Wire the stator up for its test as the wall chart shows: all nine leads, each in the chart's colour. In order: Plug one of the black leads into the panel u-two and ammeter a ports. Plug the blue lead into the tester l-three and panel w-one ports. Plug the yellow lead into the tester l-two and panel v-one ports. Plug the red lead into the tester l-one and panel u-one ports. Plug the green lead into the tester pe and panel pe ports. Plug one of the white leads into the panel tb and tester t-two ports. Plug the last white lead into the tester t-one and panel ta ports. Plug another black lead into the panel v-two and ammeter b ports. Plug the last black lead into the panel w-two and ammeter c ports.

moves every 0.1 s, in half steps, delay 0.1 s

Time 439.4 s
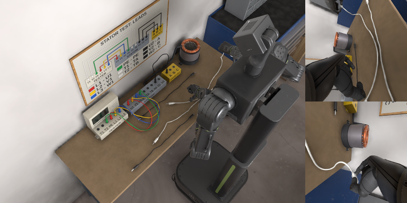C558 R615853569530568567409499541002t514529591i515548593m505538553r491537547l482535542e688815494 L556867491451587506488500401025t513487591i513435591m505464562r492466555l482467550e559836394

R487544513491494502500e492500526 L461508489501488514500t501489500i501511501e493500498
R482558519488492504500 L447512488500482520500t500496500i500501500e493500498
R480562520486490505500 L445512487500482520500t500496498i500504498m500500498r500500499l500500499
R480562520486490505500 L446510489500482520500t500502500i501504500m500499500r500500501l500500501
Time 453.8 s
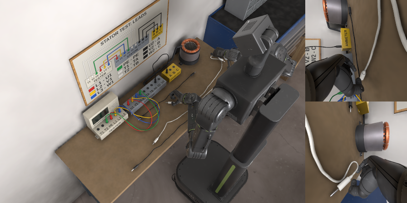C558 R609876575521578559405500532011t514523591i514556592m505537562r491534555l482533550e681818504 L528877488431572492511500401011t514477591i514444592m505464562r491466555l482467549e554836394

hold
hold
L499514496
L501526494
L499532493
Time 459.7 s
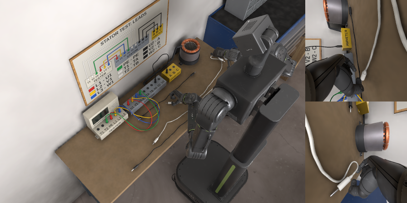C558 R609876575521578559405500532011t514523591i514556592m505537562r491534555l482533550e681818504 L528876488431572492511500401010t514477591i514444592m506463562r492467555l482467550e554836394

L498528494
L500518497
L500508497
hold
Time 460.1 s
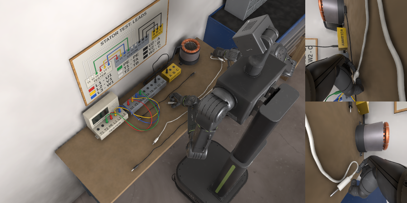C558 R609876575521578559405500532011t514523591i514556592m505537562r491534555l482533550e681818504 L528882487431572492511500401011t514477591i514445592m506463562r492467555l482467550e555836394

Lt501500500
hold
Lt501498500i500503500
L500500497t501495500i501505500
L500496497
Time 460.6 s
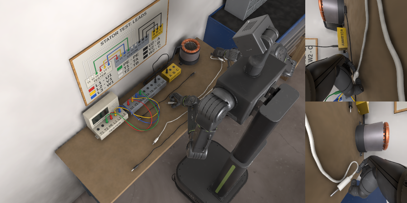C558 R609876575521578559405500532011t514523591i514556592m505537562r491534555l482533550e681818504 L528882487431572492511500401011t514477590i514445592m506463562r492467555l482467550e555836394

Li501506500
L500496497i500505500
L500488497t500499500i500505500
L500480497t500499499i501504498
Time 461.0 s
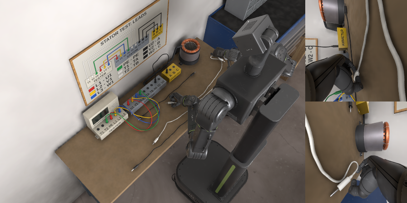C558 R609876575521578559405500532011t514523591i514556592m505537562r491534555l482533550e681818504 L528881487431572492511500401003t515473591i515450592m506463562r492467555l482467550e555836393

L503470500t501489494i502512492m500500498r500499498l500499499
L505466504t503481487i505518485m500500497r500500497l501500498
L505474504t503479486i503519484
Lt504477485i501521483m500500497r500500498l501500498
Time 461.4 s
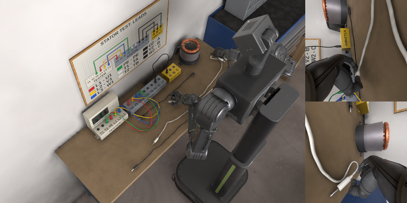C558 R609876575521578559405500532011t514523591i514556592m505537562r491534555l482533550e681818504 L529877487431572492511500401001t514472590i519453591m506463561r492466553l482467549e555836393

L500496500t504480488i503519486m500500497r500500498l500500498
Lr500500498
Lm500500497r500500498l500500498
Lr500500498
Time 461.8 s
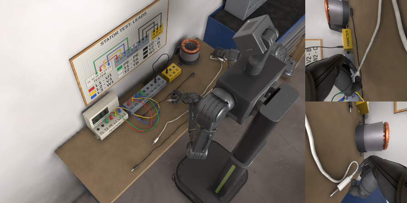C558 R609876575521578559405500532011t514523591i514556592m505537562r491534555l482533550e681818504 L529875488431572492511500401002t514472591i516452592m506463558r492466551l482467547e555836394

hold
Lm500500498r500499498l500499498
hold
hold
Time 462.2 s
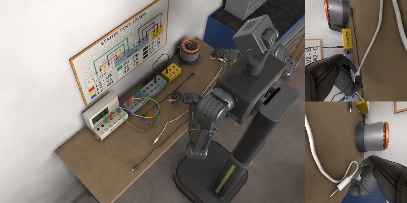C558 R609876575521578559405500532011t514523591i514556592m505537562r491534555l482533550e681818504 L529875488431572492511500401002t515472591i516453592m506463555r492466549l482467545e555836394

Lt502479486m500499499r499499499l500499499
hold
hold
hold
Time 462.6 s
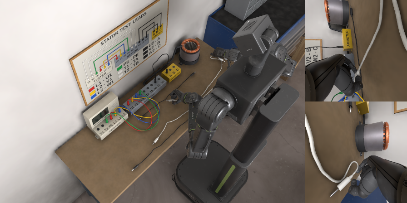C558 R609876575521578559405500532011t514523591i514556592m505537562r491534555l482533550e681818504 L529875488431572492511500401002t515472591i516453592m506463553r491465547l482465543e555836394

R499484496t500501500i500498500 L500476477500498500500
R499468493t500502499i500498499 L497452457500494500500
R499458488t501506498i501494498m500500498r500500498l501500498 L495438441500492500500
R499456486t500501500i500499500m499500500r501500500l501500500 L491438436500492500500t503478485i505521484m500500499r500499499
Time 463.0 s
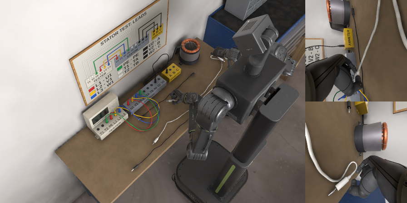C558 R609875575521578559405501532010t514523591i514555592m505537562r491534555l482533550e682817505 L529873486431572492512500401002t515472590i516453592m506462553r491465547l482465543e555835391

R497458482501502502500t501504499i501496499m500500499r500500499l500500499 L483444429500490500500t503477484i505521483e513486445
R494464479t500498501i500502501m500500501r500500501l500500501 L471452424500486500500e518484441
R491476472502506499500 L458464419500484500500i505521482e526480439
R487486467503508498500 L450472415500482500500e526478439
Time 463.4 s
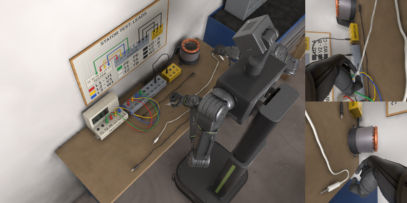C558 R608867572521578559406500533004t515527590i515551591m505536561r492534555l482533549e684815504 L526861473433573488518500402001t516471590i515453592m506462552r491464547l482465543e556833381

R485496464504510499500 L446478413498480501500
R485500464504510499500 L443480413500480503500
R485504464504510499500 L440482415500480503500
R485506464503510498500 L439486418498482501500
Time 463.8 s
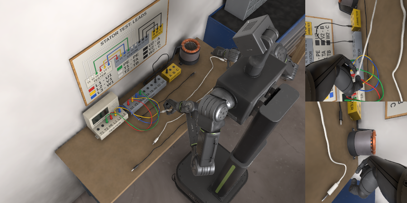C558 R606865567524577560407500537008t515525590i515554591m505537562r492534555l482533550e682819498 L518857459434573481527500404002t516472590i516453592m506462552r491464547l482465543e558828370

R485506464503510498500 L440490425498482501500
R485506464502510499500 L437492432500484500500
R486506465503510500500 L437494438500484500500
R486506465504510499500 L436498441500486500500
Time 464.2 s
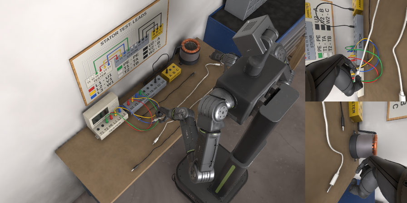C558 R603866560529575559410500544008t515525590i515554591m505537562r492534555l482533550e677824491 L506855444437573473539500408002t516472591i516453592m506462552r491464547l482465543e555822360

R485506464503510498500 L435500442498486501500e473468468
R485506464503512498500 L435500442498486501500e471466469
R485506464502512499500 L435498442498486501500
R487506467503510500500 L440498445500486500500
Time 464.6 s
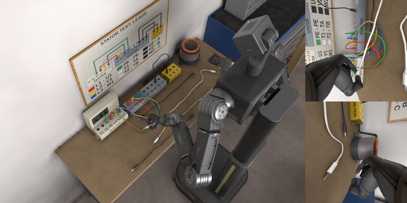C558 R601867554534574559413500550008t515525590i515554591m505537562r492534555l482533550e672828484 L494855433440573468547500412002t516472591i516453592m506462552r491464547l482465543e550816354

R493504478 L458498462
R497502490502502499500
hold
L503498500500500503500
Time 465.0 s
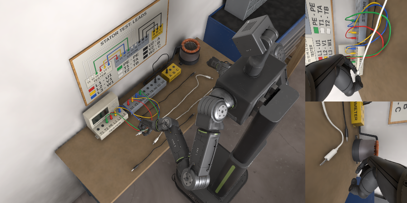C558 R599868549536573558416499554008t515525590i515554591m505537562r492534555l482533550e669829479 L485855425442573465552500415002t516472591i516452592m506462552r491464547l482465543e547812351

hold
hold
hold
R502500499
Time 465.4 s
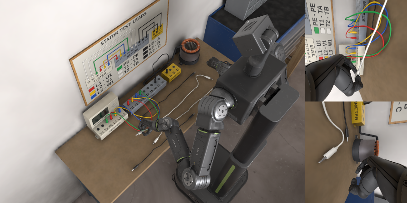C558 R599868549537573558416500554008t515525590i515554591m505537562r492534555l482533550e669829479 L485854425441572464552500415002t516472591i516452592m506462552r491464547l482465543e547812351

hold
R503502500 L501500502
R504502502
L501500502
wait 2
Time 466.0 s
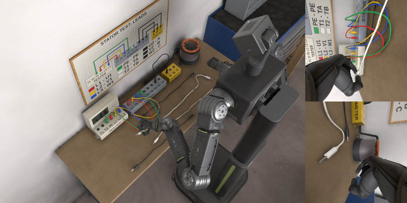C558 R599868549537573558416500554008t515525590i515554591m505537562r492534555l482533550e669829479 L485855425441572464552500415002t516472591i516452592m506462552r491464547l482465543e547812351

R495496494495512509500t500497500i499503500
R491492489488524517500t499495500i499505500
R488490484484532522500i499504500e466516473
R488490481486532524500t500498500e472512484
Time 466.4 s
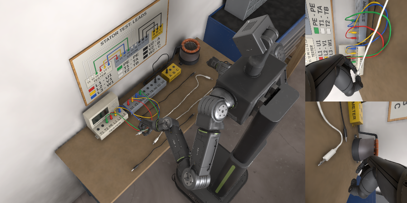C558 R598868549537576554419497559011t514523590i514556591m505537562r492534555l482533550e667830477 L486855425441572464552500415002t516472591i516452592m506462552r491464547l482465543e547812351

R489492483486532524500e477510493
R491492485486534524500e473508488
R491496485484534522500
R489500483484534522500
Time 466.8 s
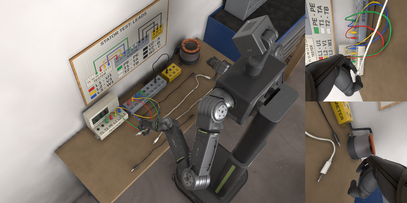C558 R596867545534586539434493575014t514521590i514558591m505537562r492534555l482533550e662832474 L485855425441572464552500415002t516472591i516452592m506462552r491464547l482465543e547813351

R489504483487534523500
R489506483487534523500
R491510482487534523500
R491514482487534523500
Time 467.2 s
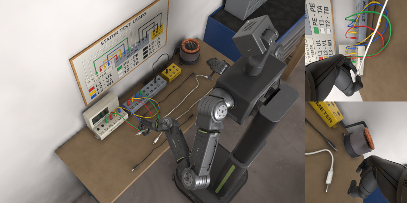C558 R594868541528593524453492588014t514521590i514558591m505537562r492534555l482533550e655834468 L485855425441572464552500415002t516472591i516452592m506462552r491464547l482465543e547812351

R492520483489534521500e473502481
R491522485489536521500e485502497
R492524483489536521500e494504505
R492526483489536521500e495502506
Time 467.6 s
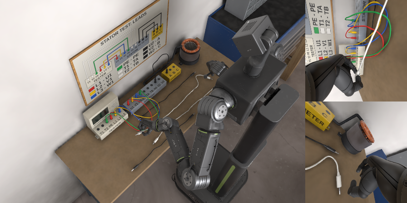C558 R592870538519597513471493595014t514521590i514558591m505537562r492534555l482533550e649834464 L485855425441572464552500415002t516472591i516452592m506462552r491464547l482465543e547812351

R492528483489534521500e496502505 Lt502477483i505522482
R493526485490532520500e496502505
R496516488493522513500e498502504
R498508494495512506500
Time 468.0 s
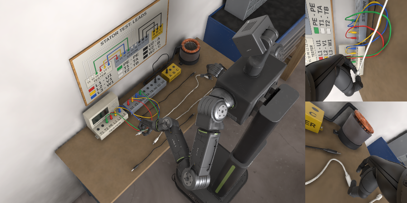C558 R590875535508600503494498600014t514521590i514558591m505537562r492534555l482533550e649834465 L485855425441572464552500415002t516472591i516452592m506462552r491464547l482465543e547813351

hold
R501500502
hold
hold
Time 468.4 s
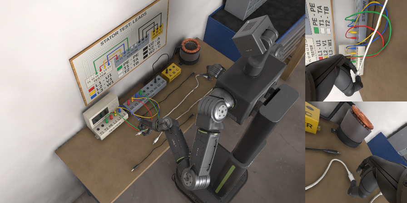C558 R589877534504600500502500600014t514521590i514558591m505537562r492534555l482533550e648835465 L485855425441572464552500415002t516472591i516452592m506462552r491464547l482465543e547813351

hold
hold
R501498502
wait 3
R505514504
R506526505
R506532505
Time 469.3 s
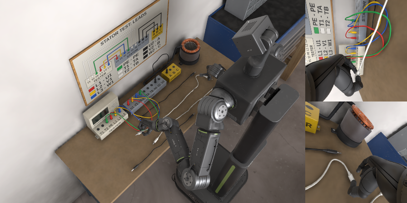C558 R589877534504600500502500600014t514521590i514558591m505537562r492534555l482533550e648835465 L485855425441572464552500415002t516472591i516452592m506462552r491464547l482465543e547813351

R504528502
R501518502
hold
hold
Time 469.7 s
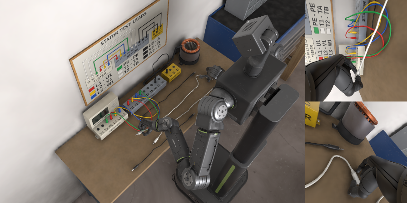C558 R590883535504600500502500600014t514521590i514558591m505537562r492534555l482533550e649835466 L485855425441572464552500415002t516472591i516452592m506462552r491464547l482465543e547813351

R503500500
hold
Rt500503500i500497500
Rt500505500i500495500
hold
Ri501495500
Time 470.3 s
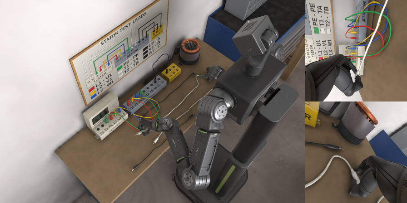C558 R590883535504600500502500600010t514524590i514555592m505537562r492534555l482533550e649835466 L485855425441572464552500415002t516472591i516452592m506462552r491464547l482465543e547813351

Ri501495500
Rt500501500i501495500
Rt500502500i500495500
Rt500499500i500499500
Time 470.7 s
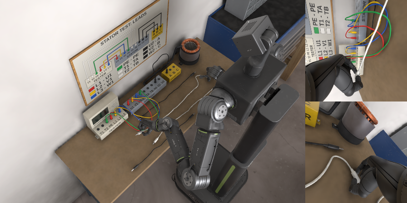C558 R590883535504600500502500600005t514526590i515550592m505537562r492534555l482533550e649835466 L485855425441572464552500415002t516472591i516452592m506462552r491464547l482465543e547813351

Rt501508496i501492495m500500499r500500499l500500499
Rt502517490i503485489m500500497r500500497l500500498
Rt503523486i505480485l501500498
Rt503521488i504482487m500500497l501500498
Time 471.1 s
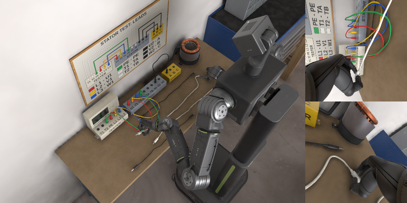C558 R590883535504600500502500600001t514528589i516547590m505537560r492534553l482533549e649835466 L485855425441572464552500415002t516472591i516452592m506462552r491464547l482465543e547813351

Rt504521488i504481487m500500497r500500498l501500498
Rr500500498
Ri504480486m500500497r500500498l500500498
Rt504521487r500500498l500500498
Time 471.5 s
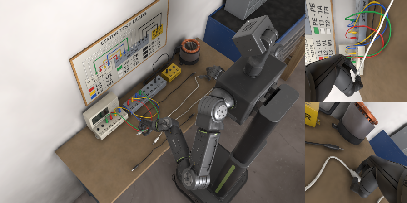C558 R590883535504600500502500600000t514529589i516547591m505537557r492534551l483533547e649835466 L485855425441572464552500415002t516472591i516452592m506462552r491464547l482465543e547813351

hold
Rm500500498r500501498l500500498 Lt501477482
hold
hold
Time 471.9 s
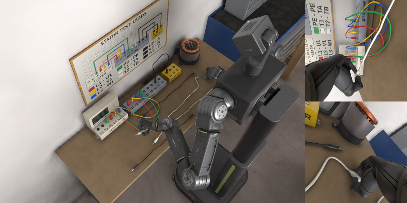C558 R590883535504600500502500600000t513529589i516547591m505537554r492534549l482533544e649835466 L485855425441572464552500415002t515472591i516452592m506462552r491464547l482465543e547813351

Rt506521487i505480484m500501499r500501499l500501499
R501500502501496502500
R504498505501482502500 Lt504478484i505523480
R507494509500468500500e546494533
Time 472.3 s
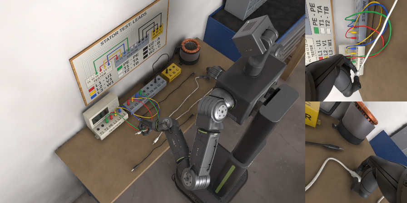C558 R590883535503600500501500600000t513529589i516547591m505537553r492535548l482534543e649835466 L485855425441572464552500415001t512470590i515452594m506462552r491464547l482465543e547813351

R510492513500462500500r499501499l500501499e562492551 Lt505480486i505523479
R511492514500460500500e566488555 Lt505484490i504520483
R511494514500458500500 Lt505489494i503516488m500499499r500499499l500499499
R508494514500458500500 Lt504492495i502513490
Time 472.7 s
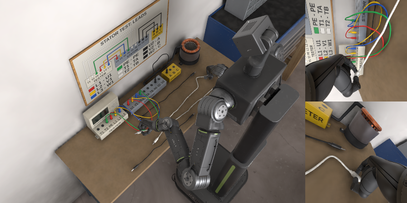C558 R591882537504600501480500598000t513529589i516547591m505538553r491536547l482535543e658833473 L485855425441572464552500415001t511470589i516452594m506462552r491464547l482465543e547813351

R507494512500458503500 Lt504491496
R508496514500458503500 Lt503490495i502512491m500500501
R510496513500458500500
R508496514500460500500
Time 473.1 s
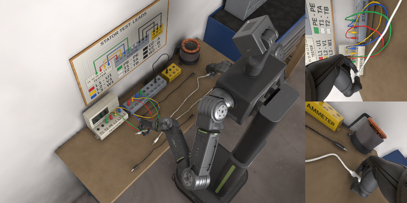C558 R592881539503600502452499588000t513529589i516547591m505538553r491536547l482535542e668830482 L485855425441572464552500415003t513472590i516453592m506461552r491463546l481464542e547813351

R507496512500460500500
R507498512500460500500
R507498512500458500500
R505500514498458501500
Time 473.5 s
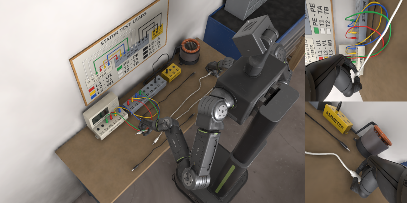C558 R593880542503600503431500573000t513529589i516547591m505538553r491536547l482535542e676825493 L486855425441572464552500415003t513472590i516453592m506462552r491463546l481464542e547813351

R505500514498458501500
R505500514498458501500
R504500512500460500500
R504500512500460500500 Lt503489495r500500501l500501501
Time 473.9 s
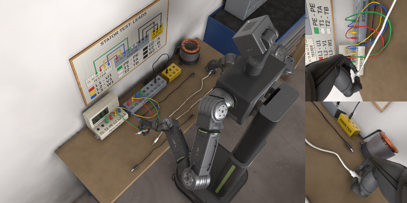C558 R594880544502600503416500555000t513529589i516547591m505538553r491536547l482535542e681817506 L486855425441572464552500415003t513472590i516453592m506462552r491463546l481464542e547813351

R503502510500460500500
R503504510498460501500
R503508510498464501500
R505510509500470500500
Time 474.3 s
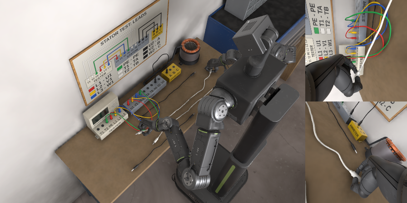C558 R594881546501600504405500532000t513529589i516547591m505538553r491536547l482535542e682808519 L486855426441572464552500415003t514473590i516453592m506462552r491463547l481465543e547813351

R502508506500482500500
hold
hold
hold
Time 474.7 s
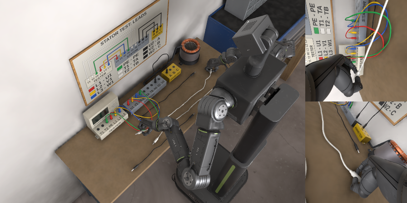C558 R595883547501600504402500519000t513529589i516547591m505538553r491536547l482535542e681804525 L486855426441572464552500415003t514473590i516453592m506462552r491463547l481465543e547813351

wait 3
R500498497
hold
hold
Lt503488495i501511493
hold
Rt506521487
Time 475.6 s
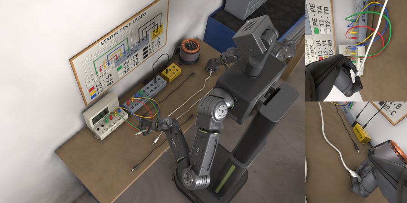C558 R595882547501600504402500519000t513529589i516547591m505538553r491536547l482535542e681804525 L486855426441572464552500415003t514472590i517453592m506462552r491463547l481465543e547813351

Li499512492
Rt503511494i502489493
Rt499500500i500499500
Rt499499500i500501500 Lt503487494
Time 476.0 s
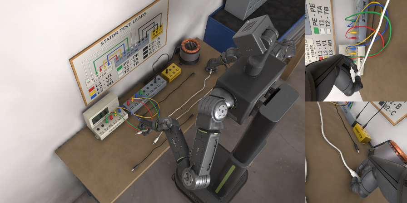C558 R595882547501600504402500519001t515529589i516547591m505538553r491536547l482535542e681804525 L486855426441572464552500415002t515472591i517453592m506462552r491463547l481465543e547813351

Rt499499500i499501500 Lt503487493
Rt500499499i500501499
Rt500498499i500502499
Rt500493500i499507499m500499503r500499503l500499503
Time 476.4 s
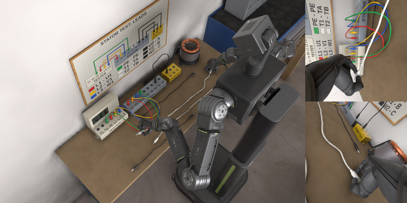C558 R595882547501600504402500519004t514527590i515549592m505538553r491536547l482535542e681804525 L486855426441572464552500415003t516473591i516453592m506462552r491463547l481465543e547813351

Rt500493501i499508499m500499506
Rt500496501i499506500m500499506r500499506l501498505 Lt501488493i502511493
Rt500501501i499501501m500500505r500499504l501499502
Ri500499501m500500504r500500503 Li502510494
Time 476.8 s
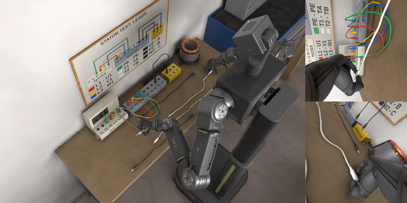C558 R595882547501600504402500519014t514520590i515557591m505536558r491535550l482534546e681804525 L486855426441572464552500415003t517473591i516453592m506462552r491463547l481465543e547813351

Rr500500502l500500501
R500494497
R500484497r500500502
R500474497504500499500l500500501
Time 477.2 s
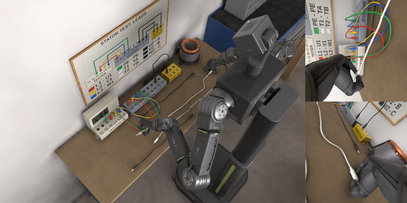C558 R595882547501600504402500519012t514522590i514556592m505536562r491534554l482533548e681804525 L486855426441572464552500415003t517473591i515453592m506462552r491463547l481465543e547813351

R500468497510502497500l500500501
R501472494521504494500r500499501l501500501
R498478494529508492500l501500501
R498486494537510489500
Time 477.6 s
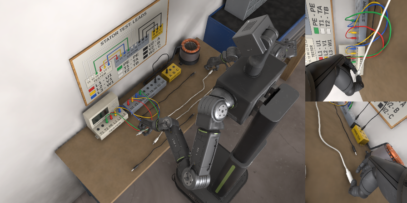C558 R595878547502600508402500519012t514522590i515556592m505536562r491534555l482533549e683803523 L486855426441572464552500415003t517473591i515453592m506462552r491463547l481465543e547813351

R498492494540512489500l500500501 Lt499488493
R499496496541512488500
R499498496541514488500
R499498493541514488500
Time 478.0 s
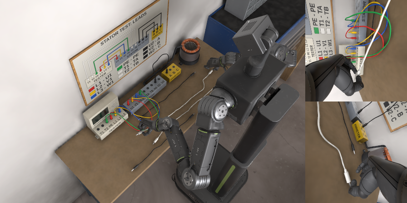C558 R594875547510594532404501526012t514522590i515556592m505536562r491533556l482533550e682812512 L486855425441572464552500415003t517473591i515453592m506462552r491463547l481465543e547813351

R498498494541512488500
R497500492541512488500e474542437
R498500494540512487500
R498500494534510489500
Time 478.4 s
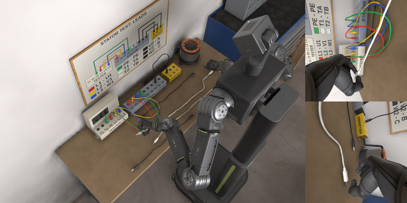C558 R595875547520582553406501534012t514522590i515556592m505536562r491533556l482533550e679821500 L486855425441572464552500415003t516473591i515453592m506462552r491463547l481465543e547813351

hold
hold
hold
R500500500
